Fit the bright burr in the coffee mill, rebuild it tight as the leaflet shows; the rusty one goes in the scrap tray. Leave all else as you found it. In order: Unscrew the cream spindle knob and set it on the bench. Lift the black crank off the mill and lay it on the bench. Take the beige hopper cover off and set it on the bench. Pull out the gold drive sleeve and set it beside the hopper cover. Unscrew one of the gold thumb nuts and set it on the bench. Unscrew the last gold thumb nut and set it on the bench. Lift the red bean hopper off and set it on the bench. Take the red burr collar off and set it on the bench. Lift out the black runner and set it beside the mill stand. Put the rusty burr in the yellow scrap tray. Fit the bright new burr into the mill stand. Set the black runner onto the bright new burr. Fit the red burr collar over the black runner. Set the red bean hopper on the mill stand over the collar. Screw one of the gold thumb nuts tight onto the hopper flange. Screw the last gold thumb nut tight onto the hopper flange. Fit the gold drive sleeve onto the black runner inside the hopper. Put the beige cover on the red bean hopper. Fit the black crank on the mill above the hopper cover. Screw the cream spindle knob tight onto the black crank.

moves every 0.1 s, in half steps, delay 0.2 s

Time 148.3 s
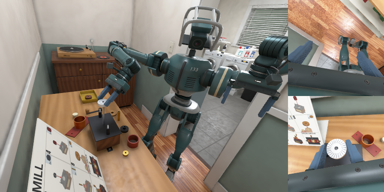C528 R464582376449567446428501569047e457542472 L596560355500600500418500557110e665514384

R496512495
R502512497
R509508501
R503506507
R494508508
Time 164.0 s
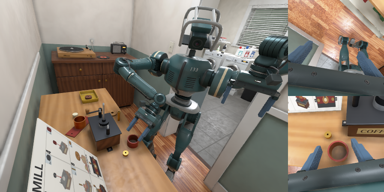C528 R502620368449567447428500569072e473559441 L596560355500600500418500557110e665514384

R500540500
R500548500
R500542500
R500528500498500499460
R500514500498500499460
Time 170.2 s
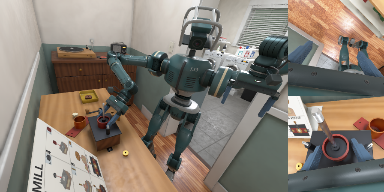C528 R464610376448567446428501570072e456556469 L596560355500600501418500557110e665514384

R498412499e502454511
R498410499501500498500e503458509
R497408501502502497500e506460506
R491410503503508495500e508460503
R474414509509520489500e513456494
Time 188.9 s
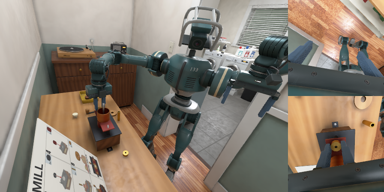C528 R456602391500600499577500564025e457554467 L597560355500600500418500557110e665514384

R500498500500380500500
R500500500501378498500
R500500500501378498500
R500500500501380498500
R500500500498378499500
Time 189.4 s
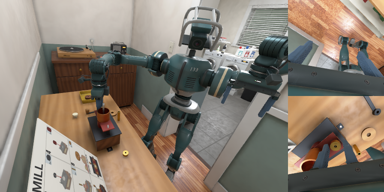C528 R456602391501600500481500598034e457555466 L596560355500600500418500557110e665514384

R500500500498380499500
R500500500501378498500
R500500500501380498500e501494498
R498500499501380498500
R497498501498380499500
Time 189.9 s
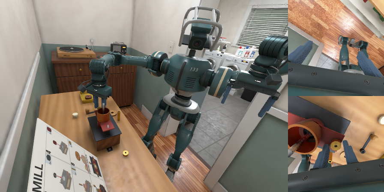C528 R456602391500600501404500527034e457556466 L596560355500600500418500557110e665514384

R500500500498378499500
R500500500501380498500
R501500498501380498500
R501500498501380498500
R500500500501378498500
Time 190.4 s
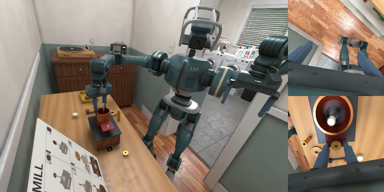C528 R456602391500600500431500427034e457555466 L596560355500600500418500557110e665513384

R500500500501378498500
R500500500499380497500
R499502502499380497500
R499502502500380500500
R500500500500380500500
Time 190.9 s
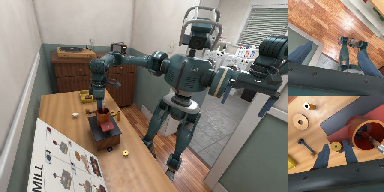C528 R456602391500600500533500406034e457556466 L597560355500600501418499557110e665513384

R501498498501396498480
R500500500501478498500e501492498
R500500500500566500500
R500500500499610502500
R500500500501620503500
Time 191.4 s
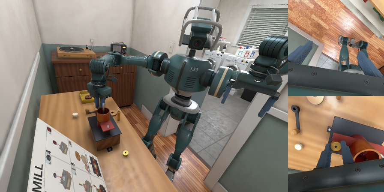C528 R456602391500600500582500443023e457556466 L597560355500600501418500557110e665514384

R500500500501620503500
R499500502501620503500
R499500502501620503500
R499500502501620503500
R499500502501622503500
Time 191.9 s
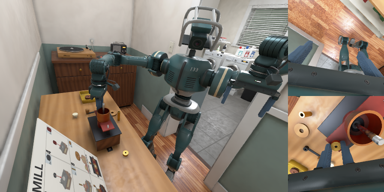C528 R456602391500600500489500401023e457556466 L596560355500600501418499557110e665514384

R499500502501622503500
R499500502501620503500e501492503
R501500503501622503500
R501500503501620503500
R501500503501620503500
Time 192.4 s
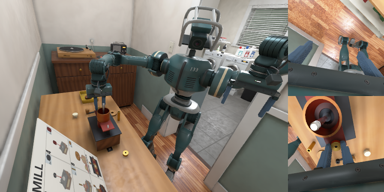C528 R456602391500600500406500465023e457555466 L596560355500600501418500557110e665514384

R501500503501620503500
R501500503501622503500
R501500503501620503500
R501500503501620503500
R501500503502620501500
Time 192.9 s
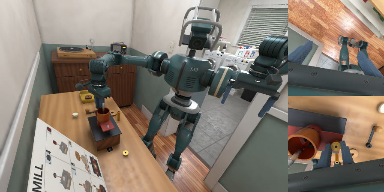C528 R456602391501600500426501567023e457555466 L596560355500600501418500557110e665514384

R502500501502622501500e501492498
R502500501502622501500
R502500501502620501500
R502500501502620501500
R502500501502612501500
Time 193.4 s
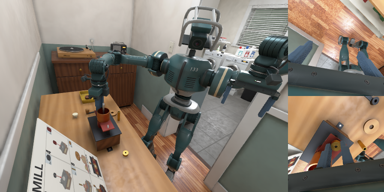C528 R456602391501600499526501597023e457554467 L596560355500600501418500557110e665514384

R502500501502572501500
hold
hold
hold
R502500501501452498511
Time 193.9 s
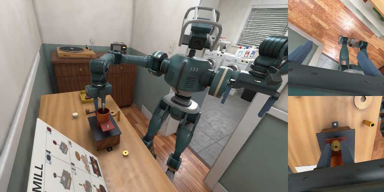C528 R456602391500600499579500562023e457554467 L596560355500600501418500557110e665514384

R502500501501402498500
R502500501501380498500
R500500500500380500500
R498500499500382500500
R498500499501380498500e502496501
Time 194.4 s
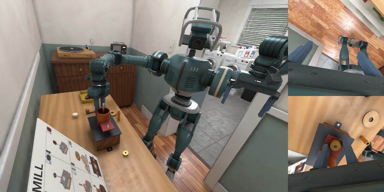C528 R456602391501600500524500597034e457555466 L597560355500600500418500557110e665514384

R500500500501378498500
R500500500501378498500
R500500500499380497500
R500500500498380499500
R499500502498380499500
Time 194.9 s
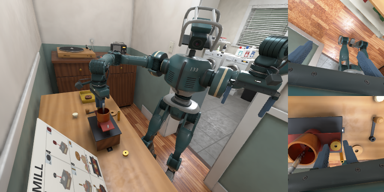C528 R456602391500600501425500566034e457555466 L597560355500600501418500557110e665514384

R500500500500378500500
R498500499501380498500
R500500500501380498500
R500500500501378498500
R500500500501380498500
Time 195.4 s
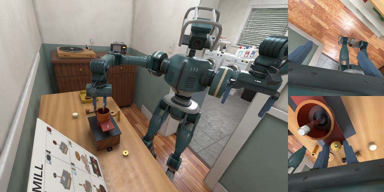C528 R456602391500600500407500463034e457556466 L596560355500600500418500557110e665514384

R500500500501380498500e500498500
R500500500499378497500
R500500500499380497500
R500500500501380498500
R500500500500380500500
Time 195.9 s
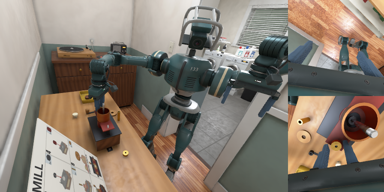C528 R456602391500600500491500400034e457556466 L596560355500600500418500557110e665513384

R500500500500380500500
R500500500501380498500
R500500500501396498480
R500500500500478500500
R500500500500564500500e501490503
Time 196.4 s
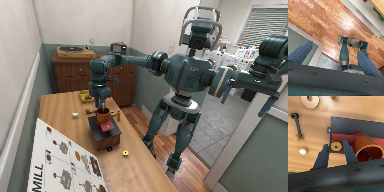C528 R456602391500600500583500445032e457557466 L596560355500600501418500557110e665513384

R500500500499610502500
R500500500499620502500
R500500500499622502500
R499500502502622501500
R499500502500622500500
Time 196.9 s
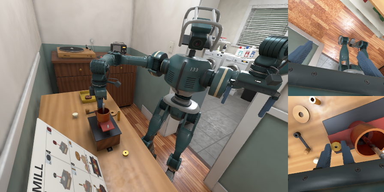C528 R456602391500600499532499405024e457556466 L596560355500600501418500557110e665514384

R499500502501620503500
R499500502501620503500
R499500502501620503500
R499500502499620502500
R501500503499622502500
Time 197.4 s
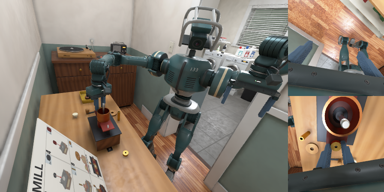C528 R456603391500600500430500428024e457556466 L597560355500600501418499557110e665514384

R501500503501622503500
R501500503501620503500e500492500
R501500503501620503500
R501500503501620503500
R501500503501622503500
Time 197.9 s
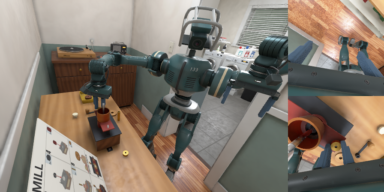C528 R456603391501600500404501529024e457555466 L596560355500600501418500557110e665514384

R501500503503622502500
R501500503503618502500
R501500503503620502500
R502500501502620501500
R502500501502620501500
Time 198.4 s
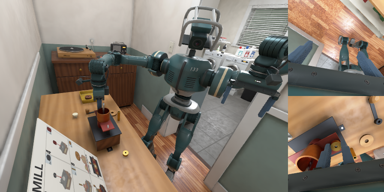C528 R456603391501600499482501598024e457555466 L596560355500600501418500557110e665514384

R502500501502620501500e501490498
R502500501502612501500
R502500501502572501500
R502500501500528500500
hold
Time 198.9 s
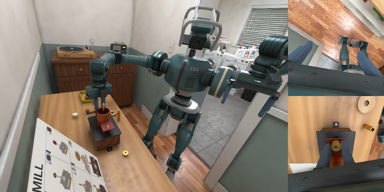C528 R456603391500600499575500566024e457554467 L596560355500600500418500557110e665513384

hold
R502500501501450498510
R502500501501402498500
R500500500499378497500
R500500500499378497500
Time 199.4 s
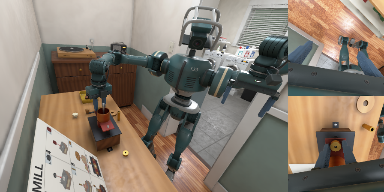C528 R456603391501600500563500577034e457554466 L596560355500600501418500557110e665514384

R500500500500380500500
R500500500500378500500
R500500500500380500500
R498500499499382497500
R498500499499380497500
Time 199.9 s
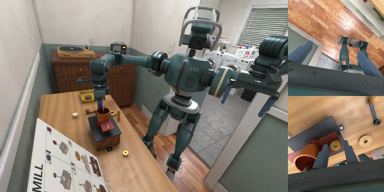C528 R456603391500600500459500591034e457555466 L597560355500600501418499557110e665514384

R500500500501380498500
R500500500500378500500
R500500500500380500500
R500500500499380497500e500492500
R500500500501380498500
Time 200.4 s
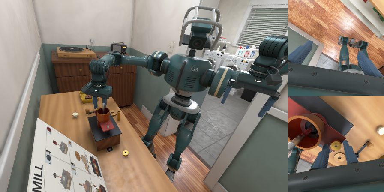C528 R456603391500600500400500506034e457556466 L597560355500600501418499557110e665513384

R500498500501382498500
R500500500501380498500
R500500500499380497500
R500500500499380497500
R500500500499380497500
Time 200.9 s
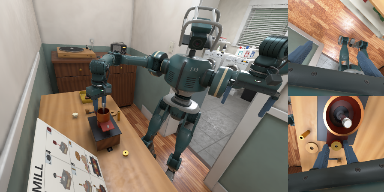C528 R456603391499600500449500414034e457555466 L596560355500600501418500557110e665514384

R500500500500380500500
R500500500500380500500
R500500500501378498500
R500500500501380498500
R501500498501396498479
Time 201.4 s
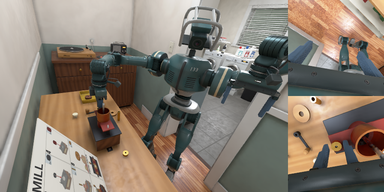C528 R456603391499600499553500415034e457556466 L596560355500600500418500557110e665514384

R500502500500478500500
R500502500500564500500
R500500500499612502500e500492500
R500500500501620503500
R500500500501622503500
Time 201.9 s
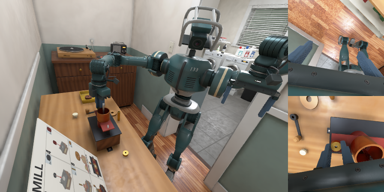C528 R456603391500600499570499428023e457557466 L597560355500600500418500557110e665514384

R499500502500622500500
R499500502499620502500
R499500502501622503500
R499500502501620503500
R499500502499620502500
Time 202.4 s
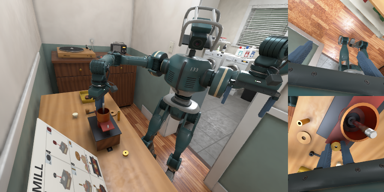C528 R456603391500600500467500405023e457556466 L597560355500600501418499557110e665514384

R499500502499620502500
R499500502501620503500e501492503
R501500503501620503500
R501500503501620503500
R501500503501620503500
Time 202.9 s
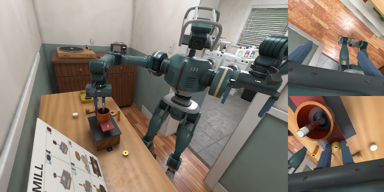C528 R456603391500600500401500486023e457556466 L596560355500600501418500557110e665514384

R501500503501620503500
R501500503502620501500
R501500503502620501500
R501500503502620501500
R502500501502620501500
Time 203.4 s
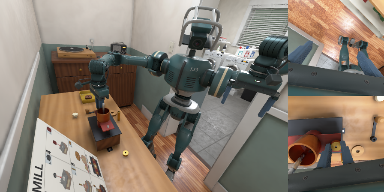C528 R456603391501600499442501581023e457555466 L596560355500600501418500557110e665514384

R502500501502620501500e501492498
R502500501502622501500
R502500501502622501500
R502500501502612501500
R502500501502572501500
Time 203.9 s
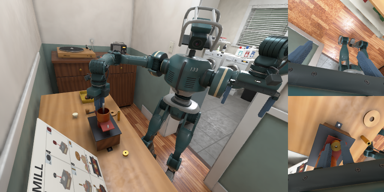C528 R456603391501600499546501589023e457555467 L596560355500600501418500557110e665514384

hold
hold
R502500501500500500500
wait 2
R502500501500450500511
R502500501501402498500
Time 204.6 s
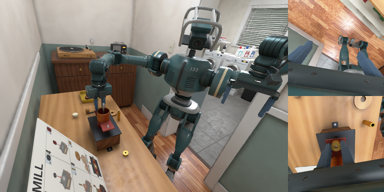C528 R456603391500600499579500561023e457554467 L596560355500600501418500557110e665514384

R500500500501380498500
R498500499501380498500
R500500500498380499500
R500500500498380499500
R500500500500380500500
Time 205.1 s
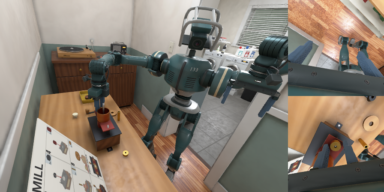C528 R456603391501600500513499599034e457555466 L596560355500600500418500557110e665514384

R500500500501380498500e501494498
R500500500501380498500
R498498499501380498500
R500500500501380498500
R500500500499380497500
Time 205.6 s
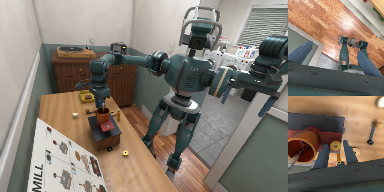C528 R456603391500600501418500557034e457555466 L596560355500600500418499557110e665513384

R500500500498380499500
R500500500498380499500
R500500500501380498500
R500500500501380498500
R500500500501380498500
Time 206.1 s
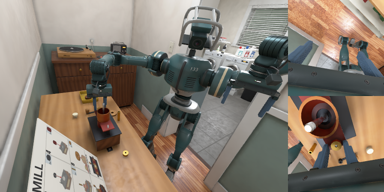C528 R456603391499600500412499453034e457556466 L596560355500600501418500557110e665513384

R500500500501380498500
R500502500501380498500
R500502500499380497500
R500500500499378497500
R500498500500380500500e500494500
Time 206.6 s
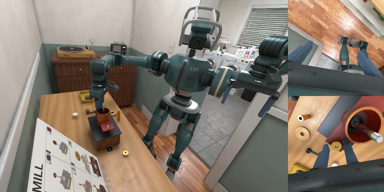C528 R456603391499600500501500400034e457557466 L596560355500600501418500557110e665513384

R500500500500380500500
R500500500501396498480
R500500500501478498500
R500500500500566500500
R500500500499612502500
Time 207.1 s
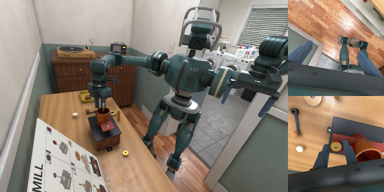C528 R456603391500600499588500452033e457556466 L597560355500600501418500557110e665514384

R498500499501620503500
R498500499501620503500
R497500501501622503500e501492503
R499500502501620503500
R499500502501620503500
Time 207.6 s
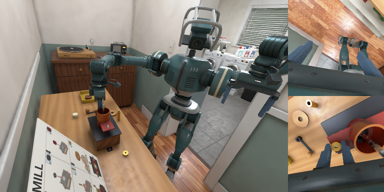C528 R456603391500600500522500402024e457557466 L597560355500600500418500557110e665514384

R499500502501622503500
R499500502501620503500
R499500502501620503500
R498500503499620502500
R499500504499620502500
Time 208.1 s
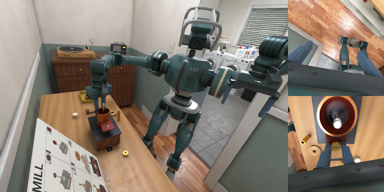C528 R456603391500600500423500436024e457556466 L596560355500600501418500557110e665514384

R499500504501620503500
R501500503502620504500
R501500503502620504500e501494498
R501500503501620503500
R502500504502620501500
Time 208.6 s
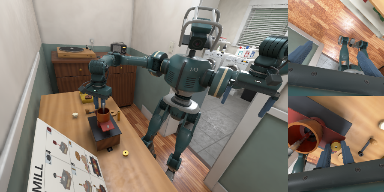C528 R456603391501600500408501539024e457556466 L596560355500600501418500557110e665514384

R502500504502620501500
R503500502502620501500
R503500502502620501500e501490498
R502500501502620501500
R502500501502620501500
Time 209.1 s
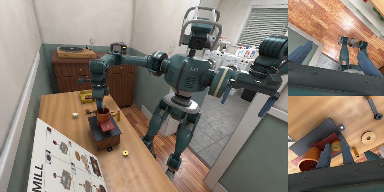C528 R456603391501600499493501600024e457556466 L596560355500600501418500557110e665514384

R502500501502614501500
R502500501500574500500
hold
R502500501501506498500
hold
